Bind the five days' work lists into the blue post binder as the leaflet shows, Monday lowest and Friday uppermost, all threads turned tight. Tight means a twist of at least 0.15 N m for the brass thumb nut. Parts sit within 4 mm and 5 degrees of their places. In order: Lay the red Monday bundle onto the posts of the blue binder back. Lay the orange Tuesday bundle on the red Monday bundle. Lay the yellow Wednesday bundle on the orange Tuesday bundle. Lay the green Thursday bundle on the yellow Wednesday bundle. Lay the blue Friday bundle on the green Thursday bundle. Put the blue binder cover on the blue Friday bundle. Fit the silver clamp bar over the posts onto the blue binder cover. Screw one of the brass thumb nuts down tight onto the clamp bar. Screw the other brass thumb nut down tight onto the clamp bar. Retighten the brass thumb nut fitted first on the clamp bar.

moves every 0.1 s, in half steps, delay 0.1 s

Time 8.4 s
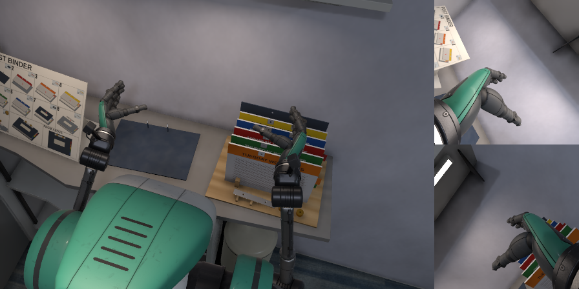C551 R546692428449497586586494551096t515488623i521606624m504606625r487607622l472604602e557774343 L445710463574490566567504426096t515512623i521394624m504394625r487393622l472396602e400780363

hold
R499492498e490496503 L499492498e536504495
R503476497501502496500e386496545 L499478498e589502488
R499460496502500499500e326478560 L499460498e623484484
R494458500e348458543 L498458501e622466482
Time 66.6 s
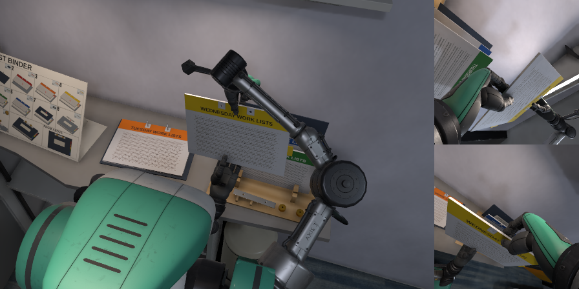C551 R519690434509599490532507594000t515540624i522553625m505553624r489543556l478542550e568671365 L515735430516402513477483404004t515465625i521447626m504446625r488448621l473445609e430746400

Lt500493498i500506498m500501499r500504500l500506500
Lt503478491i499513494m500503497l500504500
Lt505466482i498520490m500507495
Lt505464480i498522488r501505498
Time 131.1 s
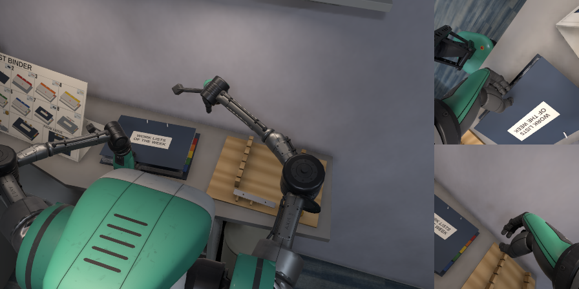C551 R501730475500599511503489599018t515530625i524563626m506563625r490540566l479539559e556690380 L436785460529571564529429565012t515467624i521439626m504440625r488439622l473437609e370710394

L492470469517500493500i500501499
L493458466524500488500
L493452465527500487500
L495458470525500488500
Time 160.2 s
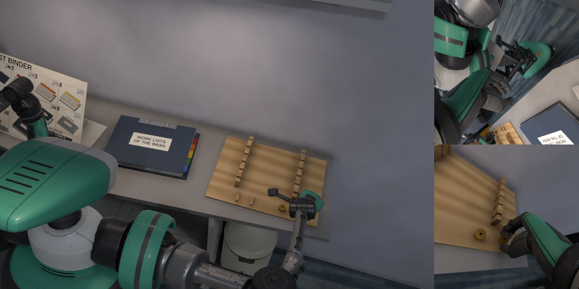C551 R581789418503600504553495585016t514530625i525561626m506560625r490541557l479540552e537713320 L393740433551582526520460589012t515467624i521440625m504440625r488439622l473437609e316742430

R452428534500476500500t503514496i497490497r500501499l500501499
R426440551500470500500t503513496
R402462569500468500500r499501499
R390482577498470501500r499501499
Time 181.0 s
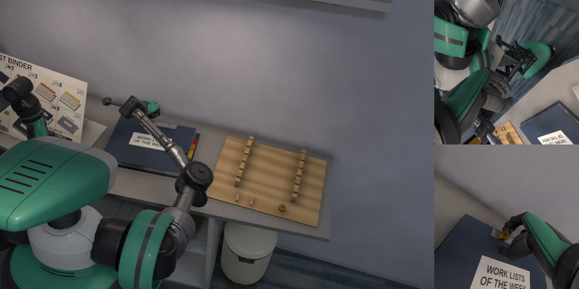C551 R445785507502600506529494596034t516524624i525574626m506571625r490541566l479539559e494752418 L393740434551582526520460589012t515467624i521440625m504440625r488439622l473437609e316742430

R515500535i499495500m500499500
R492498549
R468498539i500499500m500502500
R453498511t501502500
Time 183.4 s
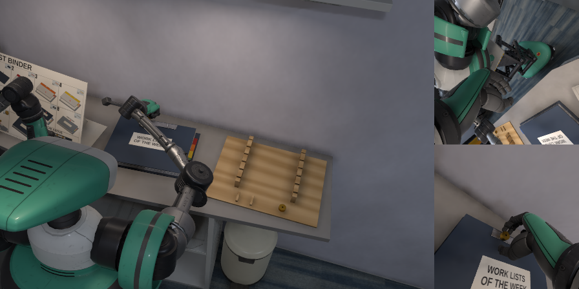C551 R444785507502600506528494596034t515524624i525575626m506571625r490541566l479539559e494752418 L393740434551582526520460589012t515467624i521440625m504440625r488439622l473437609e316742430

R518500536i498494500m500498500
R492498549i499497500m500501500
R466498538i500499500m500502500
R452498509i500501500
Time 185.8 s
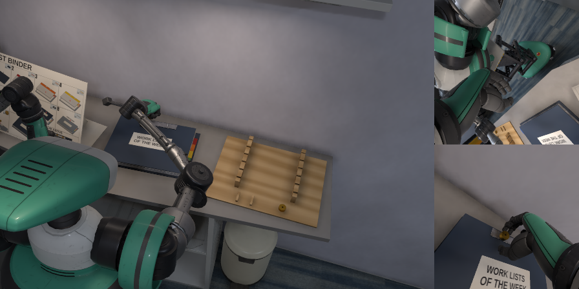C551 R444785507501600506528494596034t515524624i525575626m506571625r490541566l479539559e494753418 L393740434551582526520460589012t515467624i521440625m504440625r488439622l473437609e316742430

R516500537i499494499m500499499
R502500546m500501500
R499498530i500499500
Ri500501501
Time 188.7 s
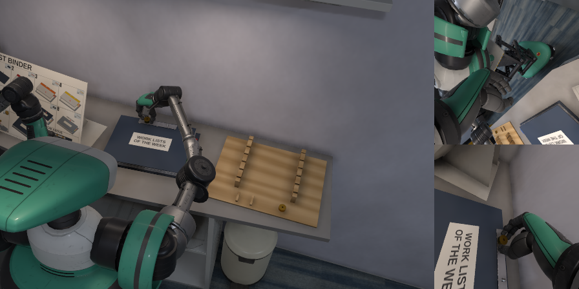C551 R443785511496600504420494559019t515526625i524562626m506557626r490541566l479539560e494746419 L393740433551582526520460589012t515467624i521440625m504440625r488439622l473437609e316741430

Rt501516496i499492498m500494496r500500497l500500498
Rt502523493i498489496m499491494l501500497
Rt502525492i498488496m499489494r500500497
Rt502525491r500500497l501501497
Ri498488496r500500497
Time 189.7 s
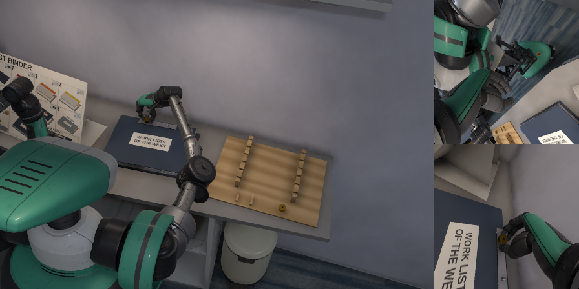C551 R443785511496600504420494559014t515529624i524561625m506556625r490541558l479540553e494746419 L393740433551582526520460589012t515467624i521440625m504440625r488439622l473437609e316741430

Rt501508498i499496499m500497499r499500500l501500500
Rt500499500i500501500m500501500r500499502l500499501
Ri500502500
Rt500499500i500502500m500502500
Rt500499500i500502500m500502500
Rt500496500i500505500m500506500l501500501
Rt500496500i500505500m500509500r500500503l500500503
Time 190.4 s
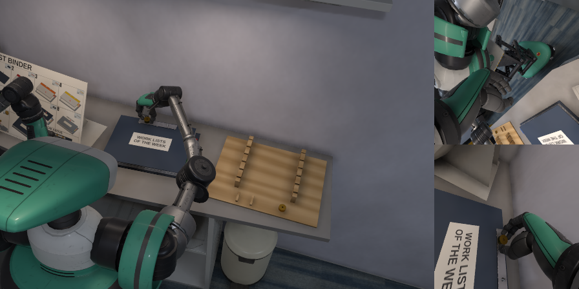C551 R443785511496600504420494559021t515526625i524564625m506559625r490540559l478539553e494746419 L393740433551582526520460589012t515467624i521440625m504440625r488439622l473437609e316741430

Rt500498500r500500504l500500503
Rt500501500m500505500r500500504l500500503
Rt500502500r500501503
Rr500500502l501500502
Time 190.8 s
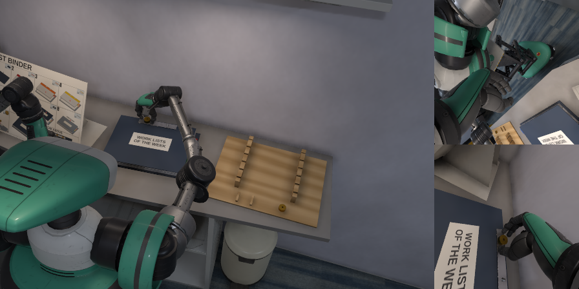C551 R443785511496600504420494559029t515524625i524568626m506568625r490540564l478539557e494746419 L393740433551582526520460589012t515467624i521440625m504440625r488439622l473437609e316741430

Rr500500502
Rt500501500l500500502
Rm501500500l500500501
hold
R499498498
R498498494
R500498494499502498500
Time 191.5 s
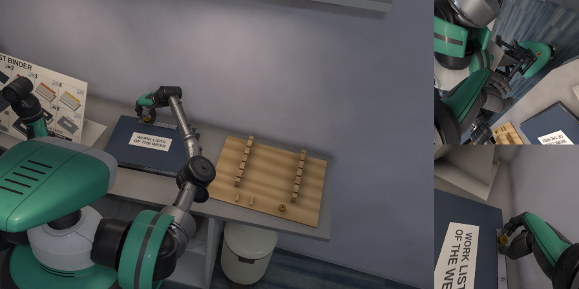C551 R443785511496600504420494559028t515525625i524568626m507568625r490540566l479539559e494746419 L393740433551582526520460589012t515467624i521440625m504440625r488439622l473437609e316741430

hold
hold
hold
Rt500506500i500494500m500495500
hold
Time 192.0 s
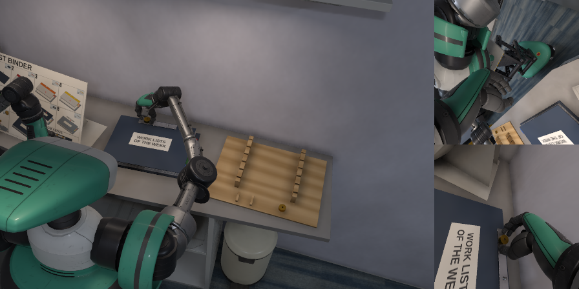C551 R443785511496600503420495560027t515525625i524568626m507568625r490540566l479539559e495746419 L393740433551582526520460589012t515467624i521440625m504440625r488439622l473437609e316741430

Rt500505500i500494500m500495500
Rt500500499i500494500m500495500
Ri500499499m500495500
Rt501506499i499496499m499498500
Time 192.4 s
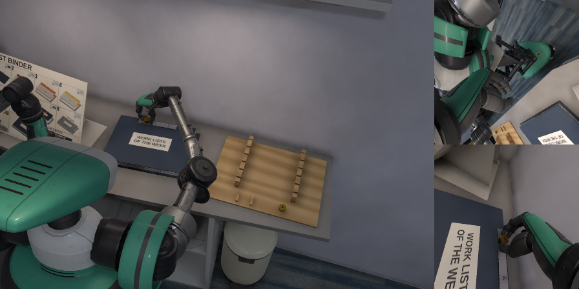C551 R443785510496600503420495560019t515528625i524563626m507563625r490540566l479539559e495746419 L393740433551582526520460589012t515467624i521440625m504440625r488439622l473437609e316741430

R499500498t502521495i498491497m499494497r500500498l500500498
Rt503529491i498486496m499490495r500500497l501500497
Rt503527490r500500497
Rt503526490i497485495m500489495r500500497l501501497
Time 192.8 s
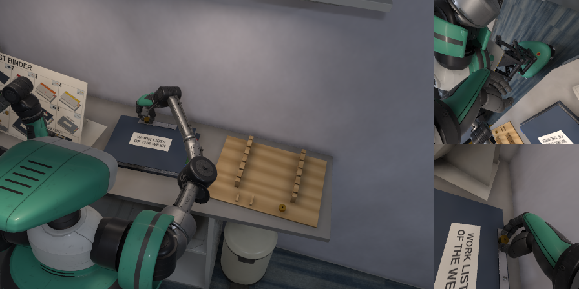C551 R443785510496600503420495560015t514531624i525561626m506561625r490540564l479539557e495746419 L393740433551582526520460589012t515467624i521440625m504440625r488439622l473437609e316741430

Rt504527490r500500497
Rt504530488i496484494m500487494r500500497l500500498
Rt505533486i496482493m499485493r500500497l500500498
Rt505535484i496481492m499484492l500500498
R497500499500514500500r500501497l500501498
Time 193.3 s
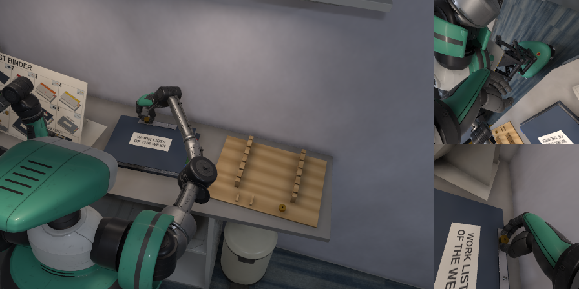C551 R443785510496600503420495560015t514531625i524561626m506560625r490540559l479540554e495746419 L393740433551582526520460589012t515467624i521440625m504440625r488439622l473437609e316741430

R496500499501530502500t506535484l500501498
R495498497501540502500
R497498499501542502500r499501499l500501499
R497498499500542500500
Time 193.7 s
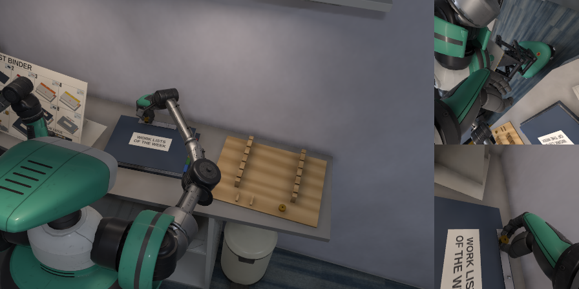C551 R443785510497600504433495574014t511531624i523560626m507561625r490541557l478541551e500748417 L393740433551582526520460589012t515467624i521440625m504440625r488439622l473437609e316741430

R497500499500542500500t511535484r500501499
R497498499500542500500
R500498500500542500500
R500498500500544500500
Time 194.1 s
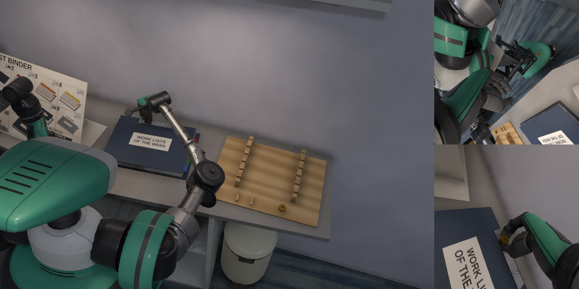C551 R443785510498600505454495589014t510531624i523560625m507561625r490542556l478542551e501748416 L393740433551582526520460589012t515467624i521440625m504440625r488439622l473437609e316741430

R497498499500544500500
R497498499500542500500t512533486i497483493r499501499
R500498500501540502500t512527490i498486495m498486494
R500498500501532502500t513531487i498484494m498485492
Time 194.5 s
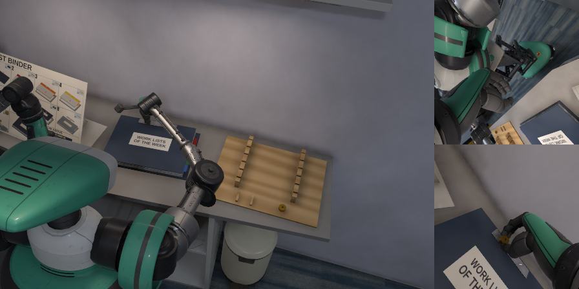C551 R443785510499600505485495599015t511531624i523560626m507561625r490543556l478542551e500748417 L393740433551582526520460589012t515467624i521440625m504440625r488439622l473437609e316741430

R499500498501524502500t512534485i497482493m499484492
R500500500500516500500t511535484i496481492
R500498500500514500500m500484492
R500498500500514500500
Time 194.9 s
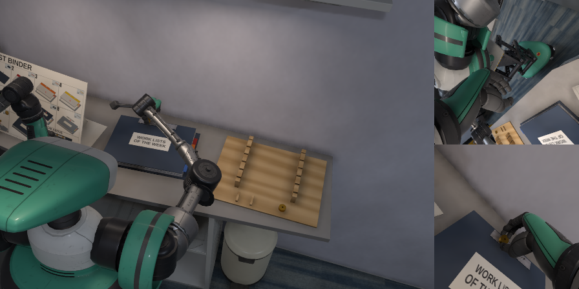C551 R443785510498600505500495600014t513531624i524561626m506560625r490543555l478542551e498748417 L393740433551582526520460589012t515467624i521440625m504440625r488439622l473437609e316741430

R499500498501514502500i497480492
R500498500500496500500
hold
hold
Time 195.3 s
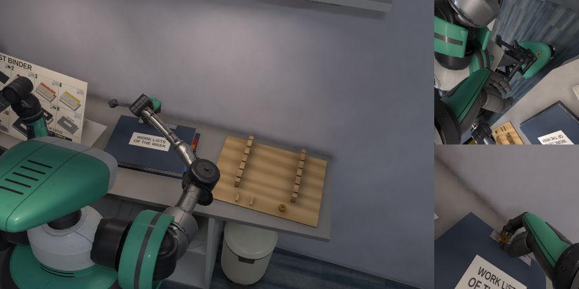C551 R443785510498600505503495600014t514531624i526560626m505560625r490543555l478542551e498748417 L393740433551582526520460589012t515467624i521440625m504440625r488439622l473437609e316741430

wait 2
Rt507524491i496487495m500490495
Rt502506499i499497499m500497499
Rt500499500i500501500m500501500
Rt500499500i500501500m500501500
Rt500499500i500502500m500502500
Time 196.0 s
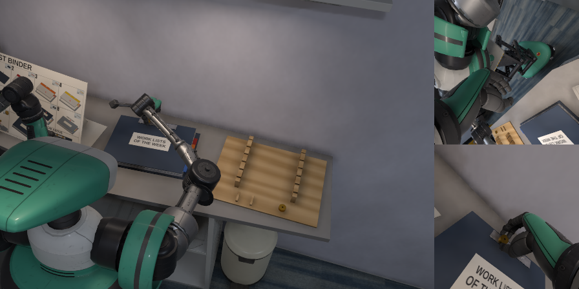C551 R443785510498600505502495600017t514529625i526562626m506561625r490543555l478542551e498748417 L393740433551582526520460589012t515467624i521440625m504440625r488439622l473437609e316741430

Rt501499500i500502500m500502500
Rt501495500i500507500m500507500r500499502l500499501
Rt502495499i499506499m500506500r500498506l501497503
Rt501498499i498504499m501503500r500499504l500499504
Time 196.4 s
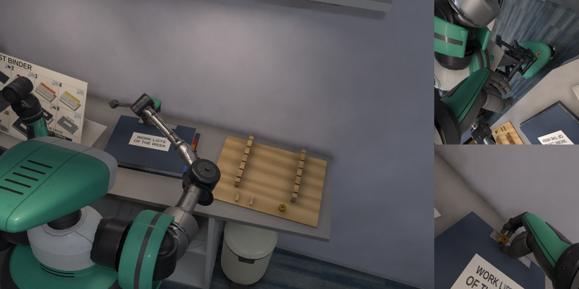C551 R443785510498600505502495600028t514525625i525568626m506568625r490541558l478540552e498748417 L393740433551582526520460589012t515467624i521440625m504440625r488439622l473437609e316741430

Ri498501500r500499503l500499503
Rt500501500i499500500r500499505l500501504
Ri500499500
Rr500500504
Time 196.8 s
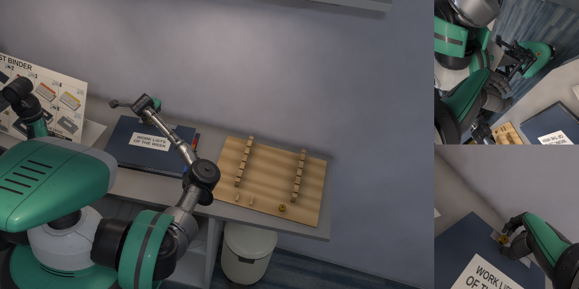C551 R443785510498600505502495600028t515525624i524569625m506568625r490540564l478540557e498748417 L393740433551582526520460589012t515467624i521440625m504440625r488439622l473437609e316741430

Rl500500501
hold
hold
R498500501499476498500l501499501
R496502501499440496500
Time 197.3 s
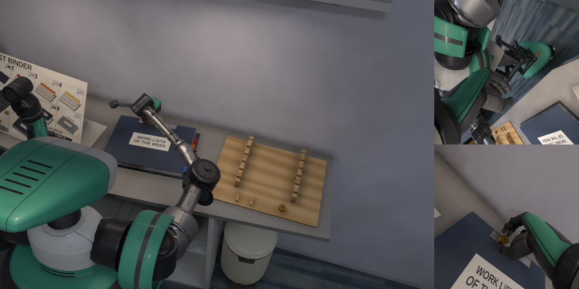C551 R443785510498600505497495600028t515525624i524568625m507568625r490540566l478540558e498748417 L393740433551582526520460589012t515467624i521440625m504440625r488439622l473437609e316741430

R498502501501416496500
R502500499500408500500l500499501
R502498499501408502500
R500498500501408502500
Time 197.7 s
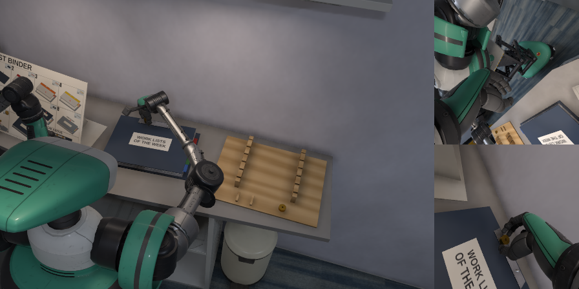C551 R443785510498600504448496585028t515525624i524568625m507568625r490540566l478539559e500748416 L393740433551582526520460589012t515467624i521440625m504440625r488439622l473437609e316741430

R498498501501432502500
R498498501501466502500
hold
hold
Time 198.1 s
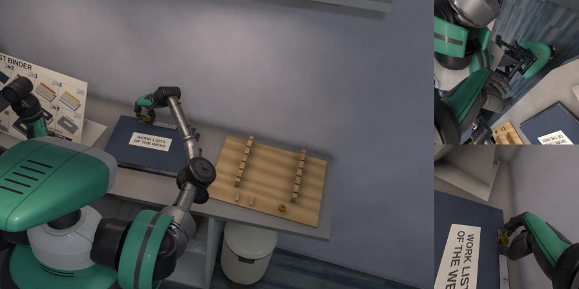C551 R442785510496600503420495560028t515525624i524568625m507568625r490540566l478539560e494747419 L393740434551582526520460589012t515467624i521440625m504440625r488439622l473437609e316741430

hold
hold
Rt500503500i500496500m500496500
Rt500504500i500495500m500495500
Rt500504500i500495500m500495500
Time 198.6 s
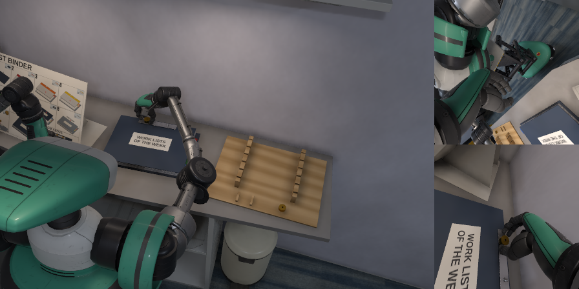C551 R443785510496600503420495560025t515526624i524566625m507566625r490540566l478539560e494747419 L393740433551582526520460589012t515467624i521440625m504440625r488439622l473437609e316741430

R499498498t500499500i500495500m500495500
Ri500495500m500495500
Ri500495500m500500499
Ri500495500m500501499
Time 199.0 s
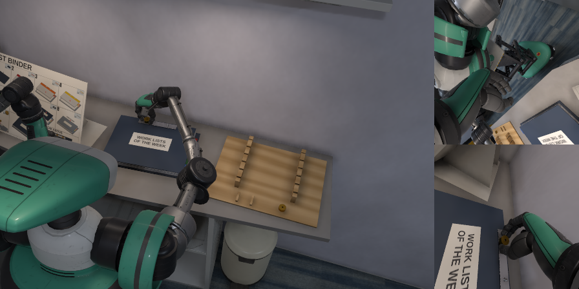C551 R443785510496600503420495560020t515526624i524561625m507562626r490540566l478539560e495747419 L393740433551582526520460589012t515467624i521440625m504440625r488439622l473437609e316741430

Ri500494500
Rt501509498i499496498m500495498l501501499
Rt502519495i498492496m499490497r500500497l501501497
Rt501517496
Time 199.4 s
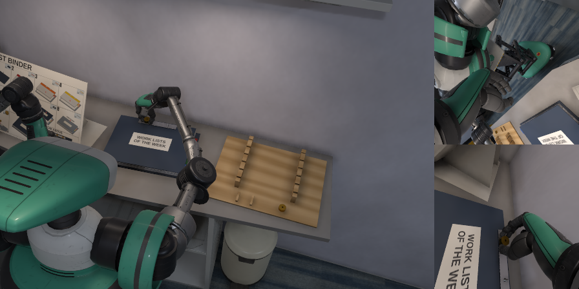C551 R442785510496600503420495560017t515527624i524557625m507562625r490540566l479539559e494747419 L393740433551582526520460589012t515467624i521440625m504440625r488439622l473437609e316741430

Rt502519495i498491497m499490497r500500497l501500497
Rt502522493i497490496m500489495r500500497l501500498
Rm500488495l501500498
Rt502522492r500500497l500500498
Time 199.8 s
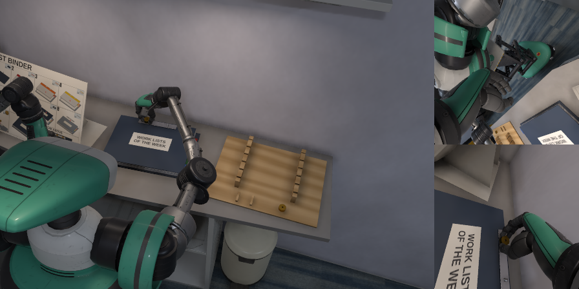C551 R442785510496600503420495560015t515529624i523557625m507561625r490540561l479540555e495747419 L393740433551582526520460589012t515467624i521440625m504440625r488439622l473437609e316741430

Rt502520493m499489495
Rt501509498i499496499m500495498r500500499
Rt500499500i500501500m501500500r500500502l500500501
Rt500499500m500501500r500500502
Rt500499500i500502500m500502500
Rt500498500i500502500m500502500
Rt500497500i500504500m500504500
Rt500496500i500510500m500505500r500500502l501500502
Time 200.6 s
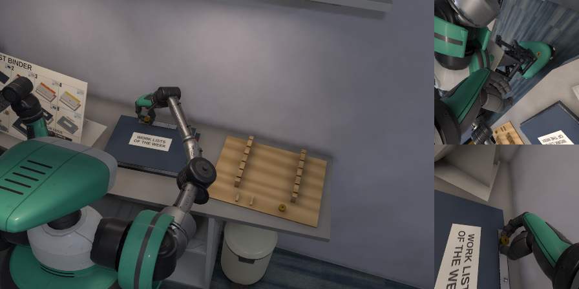C551 R443785510496600503420495560023t515525624i524561625m507565625r490540561l478540555e495747419 L393740433551582526520460589012t515467624i521440625m504440625r488439622l473437609e316741430

Rt500499500i500508500l501499502
Rt500501500r500500502l501499502
Ri500501500r500500502l500500502
Rr500500502l500500502
Rt500501500
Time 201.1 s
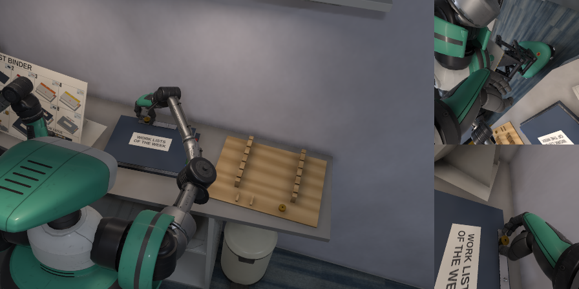C551 R443785510496600503420495560029t515525624i524569625m507569625r490540565l479539559e495747419 L393740433551582526520460589012t515467624i521440625m504440625r488439622l473437609e316741430

Rr500500501l500500501
hold
hold
R504500501
R507500502
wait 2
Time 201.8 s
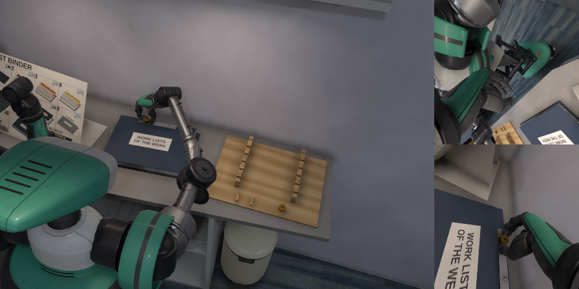C551 R443785511496600503420495560028t515525624i524569625m507569625r490540566l479539559e495747419 L393740433551582526520460589012t515467624i521440625m504440625r488439622l473437609e316741430

hold
Rt500504500i500495500m499494500
hold
Ri500494500m500494500
Rt500503501i500494500m500494500
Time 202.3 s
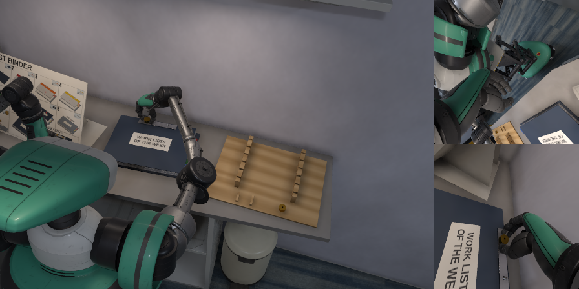C551 R443785511496600503420495560020t515528624i524564626m506563626r490540566l479539559e495747419 L393740433551582526520460589012t515467624i521440625m504440625r488439622l473437609e316741430

Rt500501501i500499500m500494500
Rt501506498i499496498m500497498
Rt502519493i498490496m500492495r500501498l500501498
Rt503530487i497484494m499487492r500500497l501500497
